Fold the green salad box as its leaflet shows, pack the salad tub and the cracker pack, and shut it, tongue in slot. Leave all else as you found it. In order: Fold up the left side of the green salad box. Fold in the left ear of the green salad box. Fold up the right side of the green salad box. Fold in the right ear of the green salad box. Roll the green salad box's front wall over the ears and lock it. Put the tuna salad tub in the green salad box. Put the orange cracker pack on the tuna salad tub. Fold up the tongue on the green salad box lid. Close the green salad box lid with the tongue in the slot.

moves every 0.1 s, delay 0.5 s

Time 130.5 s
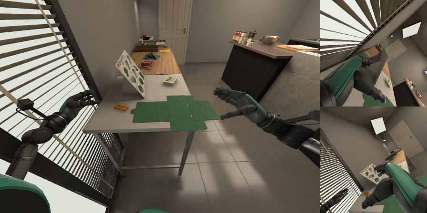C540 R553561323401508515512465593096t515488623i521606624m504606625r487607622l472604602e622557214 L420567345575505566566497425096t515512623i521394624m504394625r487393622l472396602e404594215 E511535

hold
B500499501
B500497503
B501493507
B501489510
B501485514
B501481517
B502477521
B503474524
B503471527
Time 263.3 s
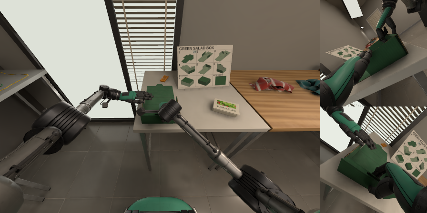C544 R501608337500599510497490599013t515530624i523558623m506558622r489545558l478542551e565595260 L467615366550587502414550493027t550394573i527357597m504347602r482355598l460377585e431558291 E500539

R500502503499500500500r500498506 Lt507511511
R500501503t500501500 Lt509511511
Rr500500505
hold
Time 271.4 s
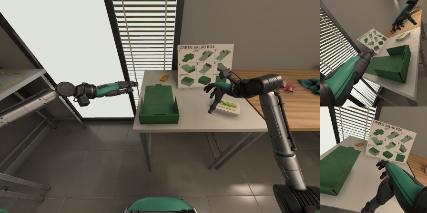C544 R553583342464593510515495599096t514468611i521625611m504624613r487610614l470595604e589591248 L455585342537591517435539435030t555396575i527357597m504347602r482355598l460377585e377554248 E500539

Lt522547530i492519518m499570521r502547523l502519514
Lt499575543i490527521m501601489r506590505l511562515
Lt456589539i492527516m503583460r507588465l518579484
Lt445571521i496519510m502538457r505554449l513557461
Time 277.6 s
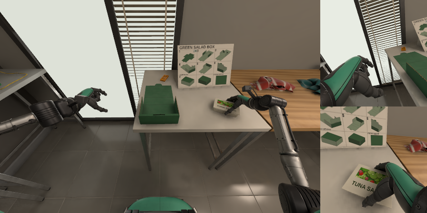C544 R599612360458588521544500590096t516491624i521606623m504601625r488605621l472615594e591590248 L430585342535582544523539411051t515499624i515408626m506456574r490459566l478461560e370539231 E500539

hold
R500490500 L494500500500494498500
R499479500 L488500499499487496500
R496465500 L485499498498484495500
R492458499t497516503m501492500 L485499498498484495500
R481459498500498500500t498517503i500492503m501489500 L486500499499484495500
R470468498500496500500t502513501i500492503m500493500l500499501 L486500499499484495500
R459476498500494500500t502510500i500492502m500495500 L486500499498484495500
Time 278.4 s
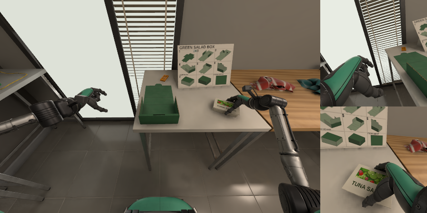C544 R599612360458588520544501590096t515491624i521605624m504601625r488604622l472615595e591590248 L430585342535582545525538411051t515499624i515408626m506456574r490459566l478461560e370538230 E500539

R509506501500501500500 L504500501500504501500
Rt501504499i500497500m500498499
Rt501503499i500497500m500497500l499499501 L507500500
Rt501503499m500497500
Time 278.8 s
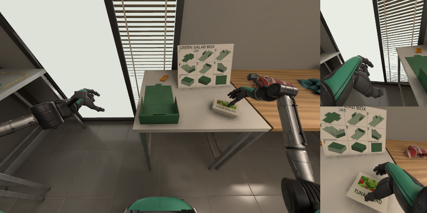C544 R595596360458588521544500590076t513506627i521599626m504593626r488601622l472614595e593587251 L423584342530581551547534419051t515499624i515408626m506456574r490459566l478461560e370538230 E500539

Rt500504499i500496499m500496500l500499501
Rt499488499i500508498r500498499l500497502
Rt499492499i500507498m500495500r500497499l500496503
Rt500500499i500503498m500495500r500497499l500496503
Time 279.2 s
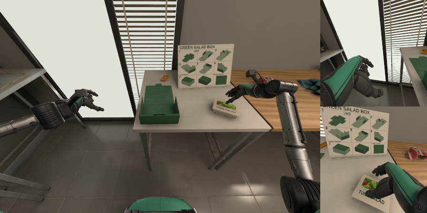C544 R594595360458588520543500590057t515517626i521591628m504587625r488600622l472613596e593587251 L423584342529580552550533420051t515499624i515408626m506456574r490459566l478461560e370539230 E500539

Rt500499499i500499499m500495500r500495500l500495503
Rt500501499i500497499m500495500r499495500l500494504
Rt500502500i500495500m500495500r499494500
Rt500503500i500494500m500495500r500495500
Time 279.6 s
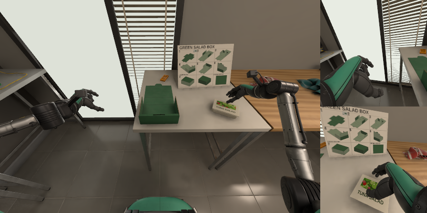C544 R594595360458588520543500590054t515517626i521589627m504583625r488600622l472611597e593587251 L423585342529580552550533420051t515499624i515408626m506456574r490459566l478461560e370538230 E500539

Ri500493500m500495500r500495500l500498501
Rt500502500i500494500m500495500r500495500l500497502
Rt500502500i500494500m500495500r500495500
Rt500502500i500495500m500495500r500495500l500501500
